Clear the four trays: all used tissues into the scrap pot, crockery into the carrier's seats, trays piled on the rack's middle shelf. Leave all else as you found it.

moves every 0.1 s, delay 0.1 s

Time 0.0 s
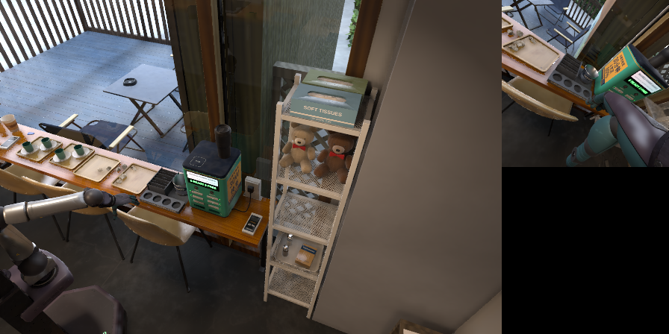C543 R342814507500600500553500585096t515488623i521606624m504606625r487607622l472604602e251752445

hold
B503502502
B511509506
R500500501 B521518512
R499500503 B531526518
B539532523
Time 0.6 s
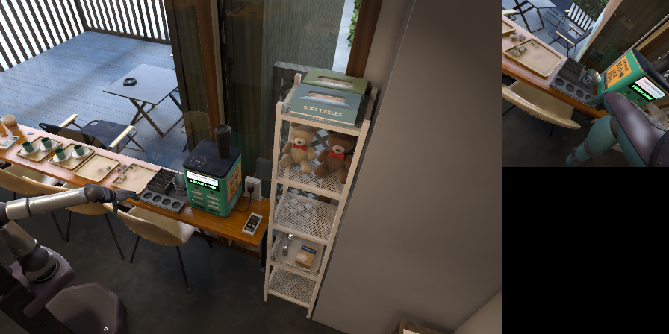C543 R338814520500600500550500586096t515488623i521606624m504606625r487607622l472604602e249752455

B544536526
B546539527
B546540527
B545538526
B540534524
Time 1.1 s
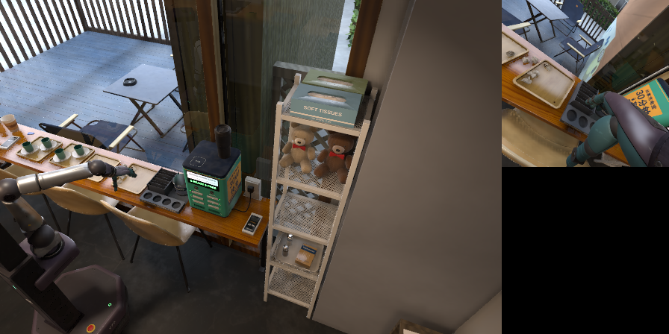C543 R323814563500600500541500591096t515488623i521606624m504606625r487607622l472604602e241752489

B534528521
B525521516
B515512509
B505504503
hold
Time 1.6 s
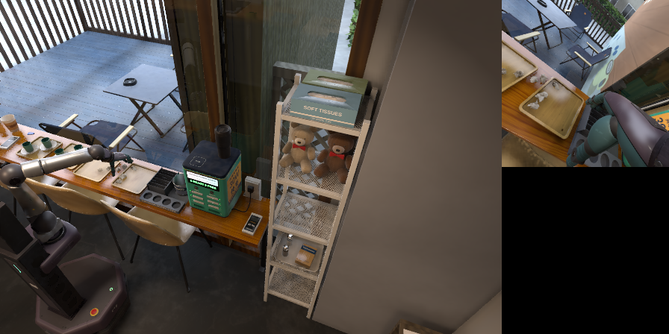C543 R314814582500600500537500593096t515488623i521606624m504606625r487607622l472604602e236752504

hold
hold
hold
hold
hold
hold
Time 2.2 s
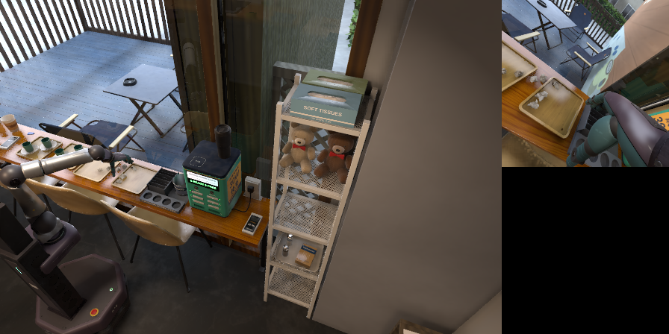C543 R315814582500600500537500593096t515488623i521606624m504606625r487607622l472604602e237752504

hold
Ri501500500r500489501l500498501
Ri502500500m501500500r500458494l502476507
Ri502500500m502500500r502437467l506446496
Rm502500500r503451448l507440468
Rr502479458l505463455
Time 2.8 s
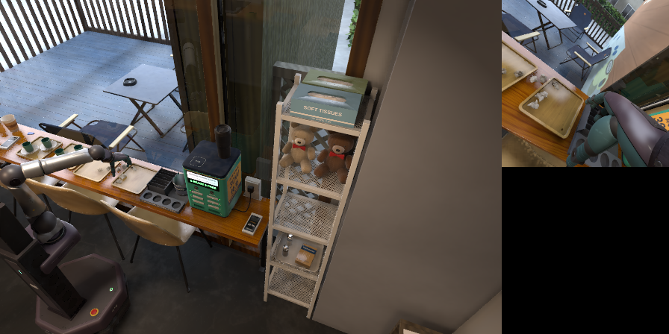C543 R315814582500600500537500593096t515488623i523605624m505606625r489549601l476560605e237752504

Rl501490466
hold
Rt500501500i500499500m500499500r500501495l500501494
R494503504t500512501i500485501m500488500
R485509512500499500500t500512501l501501498
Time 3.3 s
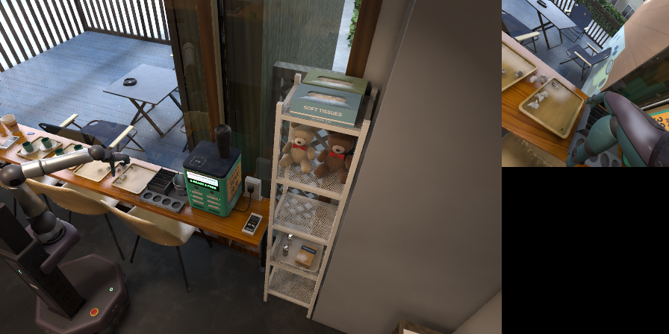C543 R315814582500600500537500593096t515489623i523604625m506605625r490540568l478538561e237752504

R471518524500498500500t500514501i501488500m500488500
R459526534500497500500t500513500i501489500m500488500
R450532541500497500500t500513500i500488500m500488500
R445535544500497500500t500513500i500488500m500488500
R443536546500497500500t500511500i500488500m500488500
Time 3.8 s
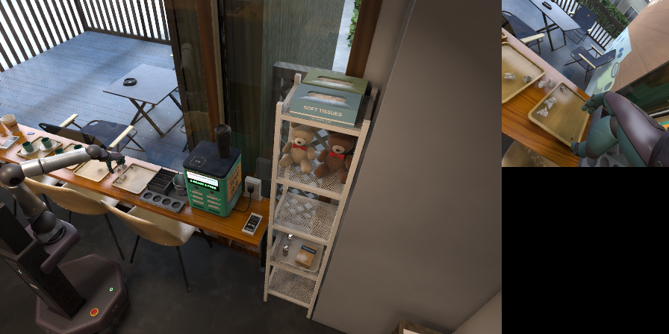C543 R302823593500600499534501594056t515511624i524580625m506584625r490540566l479539560e235752505

R443536547501496500500t500510500i500495500m500489500
R443536547501496500500t500502500i500496500m500495500
R443536547501496500500t500503500m500497500
R443535547501496500500t500504499i500496499m500497499
R442536547501496500500t501515497i499492499m500492498r500500497l500500498
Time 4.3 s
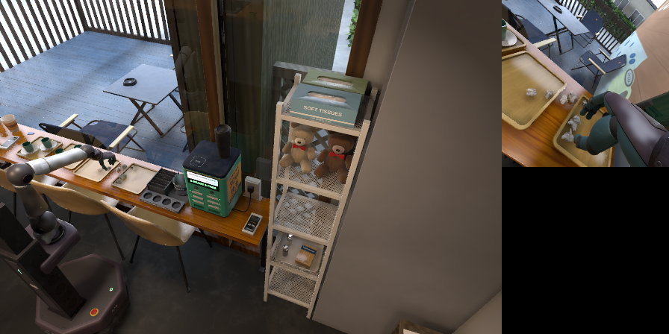C543 R280838612500600499530501596035t515521624i524571625m506572625r490540566l479539560e247754509

R442536548t500505499i500497499m500497499r500500499l500500499
R441536548501497500500t500496501i500503501m500502501r500500501l500500501
R451529539501497500500
R468519524l500500501
R484508511
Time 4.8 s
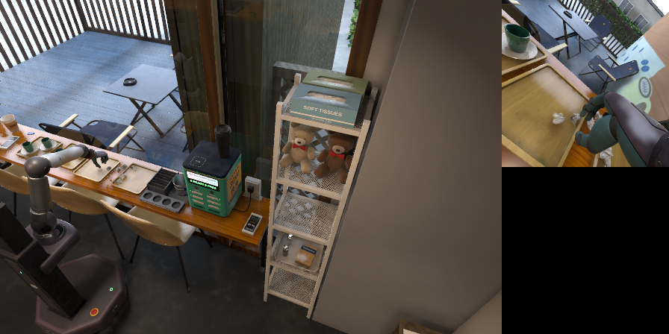C543 R258851630500600500525500597032t515524624i524570626m506570625r490540566l479539560e253757526

hold
hold
R500500499500500500500
hold
hold
R500499499
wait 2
R500498498
hold
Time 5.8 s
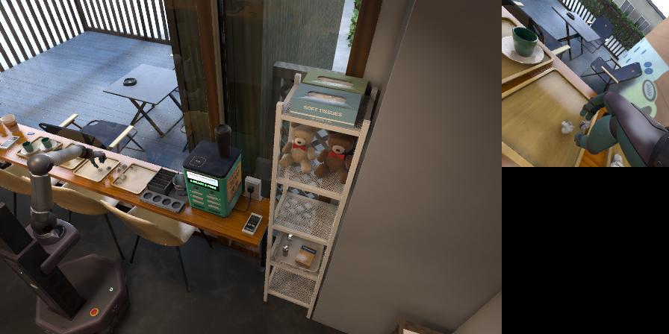C543 R256853632500600500525500597033t515523624i524571626m506571625r490540566l478539560e253757527

hold
hold
R500500499
R498505499
R495511500e503503507
R492520500
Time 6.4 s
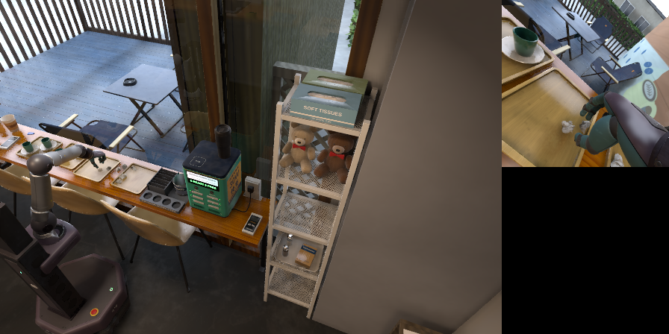C543 R255854632500600500525500597033t515523624i524571626m506571625r490540566l478539560e253758528

R491526501
R492528500
R494526500t500506500i500494500m500495500
R497518499
R499511499t500506500i500494500m500495500
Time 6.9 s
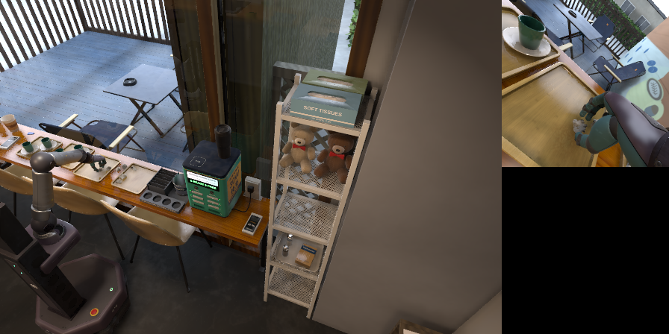C543 R253864632500600500525500597025t515527624i524566626m506567625r490540566l478539560e252759534

Rt500505500i500494500m500495500
R501502499i500494500m500495500
R500501499t500504500i500493500m500495500
R500501499t500505500i500493500m500494500
R500501499t500506499i500492499m500494499
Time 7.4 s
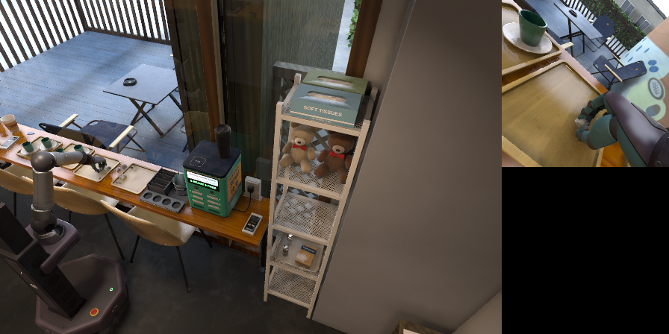C543 R253865632500600500525500597013t515531625i524558626m506560626r490540566l478539560e252760535

Rt500507500i500491499m500494500
Rt500507500i499492499m500494500
Rt500507499i499492498m500494499
Rt500504499m500493499
Rm500493499
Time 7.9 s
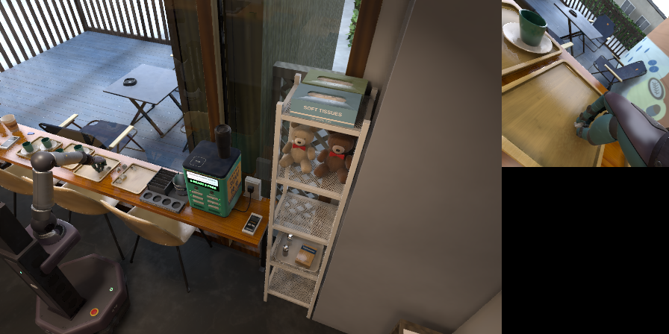C543 R253865633500600500525500597003t515534626i525550626m506553626r490540566l478539560e252760535

Rm500493499
Rt501511498i498496499m500497498r500500499
Rt501517496i498494498m499496497r500500497l501500498
R500499499t502520494i497492497m499495496
R501493499r500500497l501500497
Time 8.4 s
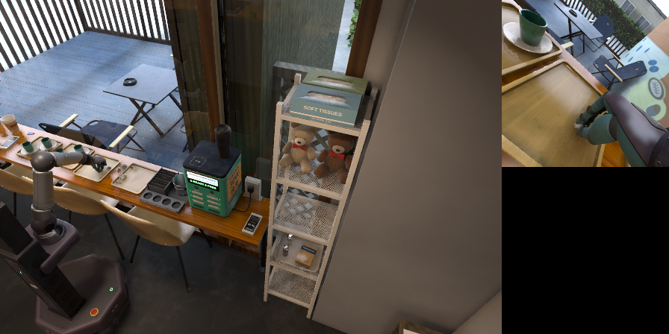C543 R253865632500600500525500597000t514536626i525549625m506551626r490540564l479539558e252760535

R502485499500501500500r500500497
R507471497500504500500t502516495m500494497r500500497l501500497
R514460495500509500500r500500497
R523451493500516500500m499494497r500500497l500500498
R531448491500521500500r500501497l500500498
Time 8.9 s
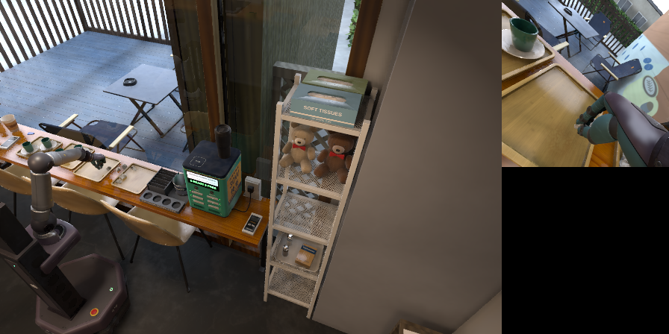C543 R256855632500600500533500594000t514537625i524548625m507550625r490540560l479539554e250757528

R528458491500519500500l500501498
R518473494500513500500r500501498l500501498
R509487496
Rr499501499l500501499
hold
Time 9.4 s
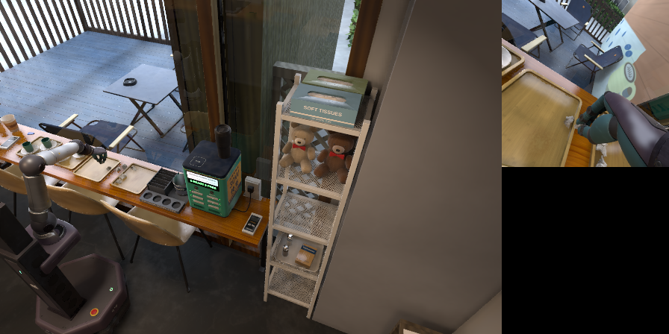C543 R263844629500600500549500587000t514538625i524548625m506550625r490541557l479541552e246755523

Rr500501499l500501499
R500500499r500501499
Rr500501499
R501500499
R513499496
R529497491499501499500
R550496485498501498500
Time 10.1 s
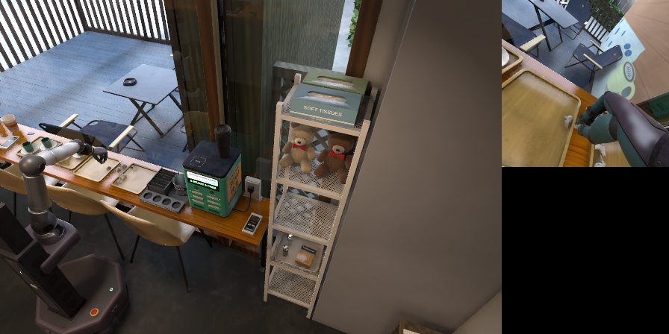C543 R267844629500600499549500587000t514538625i524548625m506550625r490543556l478542551e247755523

R567495481497501497500e516502492
R578495478497502496500e521503493
R583495476496502496500
R585494475496502496500
R586494475496502496500
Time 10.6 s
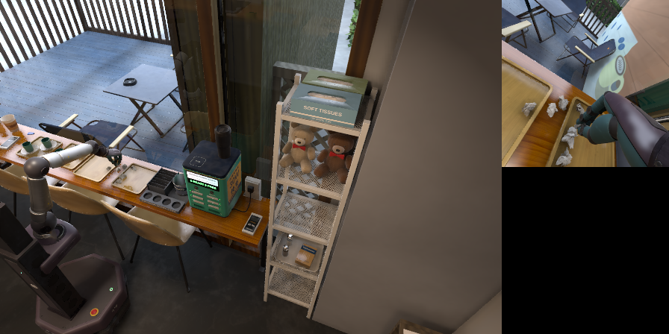C543 R296842620505600494551502586000t514538625i524548625m506550625r490543556l478542551e255757520

R586494475496502496500
R586494475497502496500
R586494475496502496500
R586494475496502496500e540518498
R586495475496502496500
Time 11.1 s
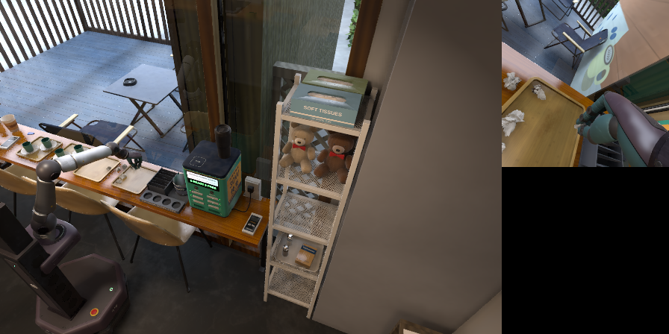C543 R330840611509599489553505584000t514538625i524548625m506550625r490543556l478542551e268761520

R586495476497501496500
R586495475497501495500
R585495475496502495500
R584496475496502496500
R581497476496502496500
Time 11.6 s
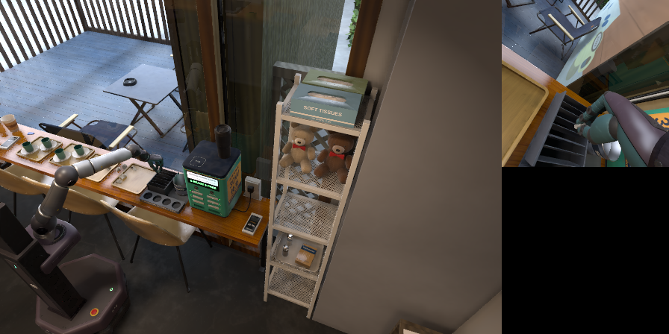C543 R365838601514598483555506583000t514538625i524548625m506550625r490543556l478542551e285772521

R574501478497502496500
R564506480
R551513483498501498500
R539518486
R526517491
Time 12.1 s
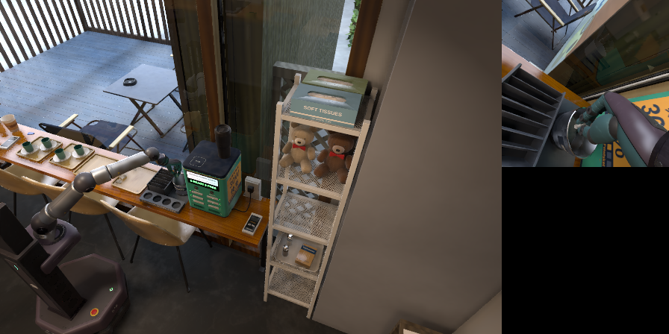C543 R390841593517597480557507582000t514538625i524548625m506550625r490543556l478542551e298787525

R514511494500500499500
hold
hold
hold
hold
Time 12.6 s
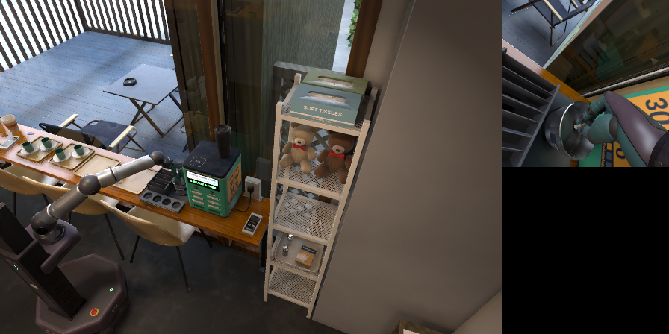C543 R394844592517596480557507582000t514538625i524548625m506550625r490543556l478542551e301790526

hold
hold
Re502502498
R498499500
hold
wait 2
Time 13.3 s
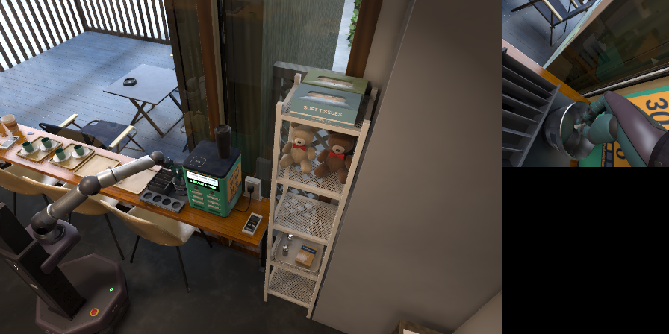C543 R394844592517596480557507582000t514538625i524548625m506550625r490543556l478542551e301790525

R498498500
R498497500t502509496i499499499m500500498r500500501l500500501
R498496500t501495499i501513502m501513500r500497503l501497503
Rt501482500i501522502m500518500r500498506l501498505
R499496499t501480500i502526500m500522501l501499507
Ri499518499r500500503l500500505
R498496499i499509498r500500502l500500503
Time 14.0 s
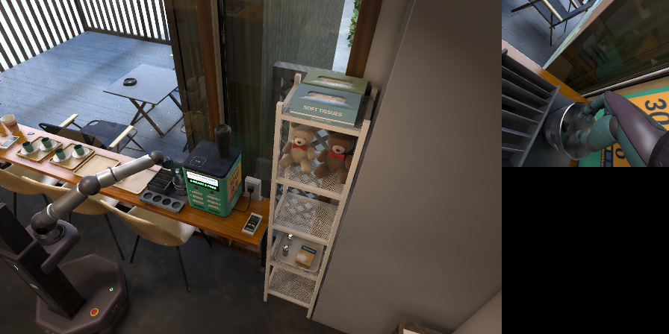C543 R394843592517596480557507582036t515521625i525571627m506572626r490540562l479539557e301790525

Rt500498500r500500502
R498496500r500500502
Rr500500502
R498496500r500500502
R498496500t500501500
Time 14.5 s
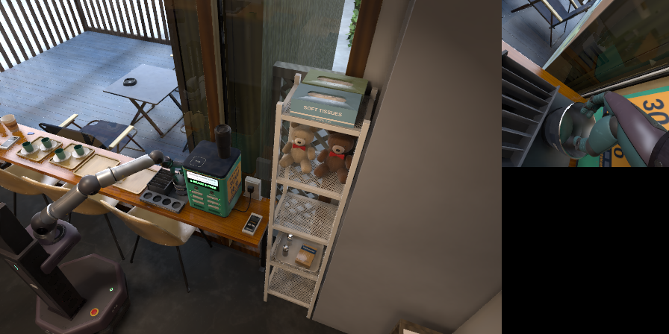C543 R393842592517596480557507582044t515517625i524576625m506576626r490540565l478539559e300790525

R494490500
R491485501
R490484501
hold
R496494500
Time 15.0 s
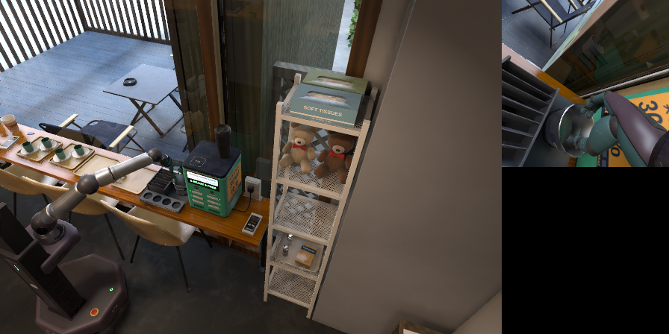C543 R391838593517596480557507582044t515518625i524576625m506576626r490540566l478539559e299787525

hold
hold
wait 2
R485500504501499500500
R469501509501498501500
R449502516502497502500
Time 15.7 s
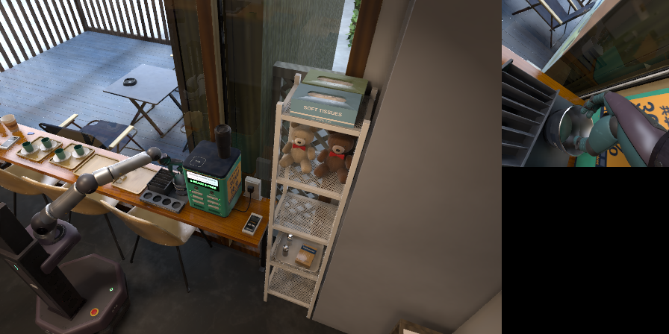C543 R389838593517597480557507582044t515518625i524576625m506576626r490540566l478539559e297784524

R434504521503497503500
R424505524503497504500
R420506525503496504500e466468491
R419507525503496504500e467472493
R419507525504496504500t500502500m500499500
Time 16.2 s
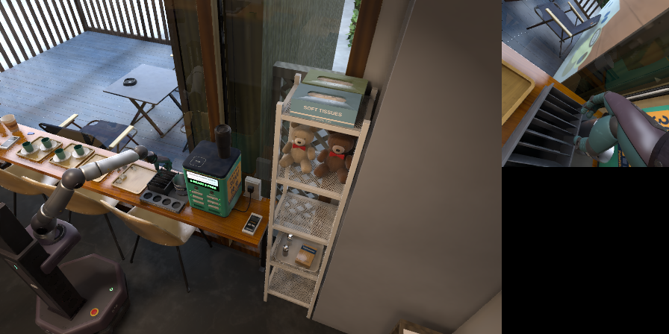C543 R362840603514598485552506585044t515518625i524576625m506576626r490540566l478539559e284771520

R418508526504496504500t501506499i499498500m500497499r500500499
R418508526504496504500t500501500i499500500m500499500r500500501
R419509525503496504500t500504499i500497500m500497499r499500500
R420509525503496504500t500499500i500499500m500499500r500500501
R420510525503496505500
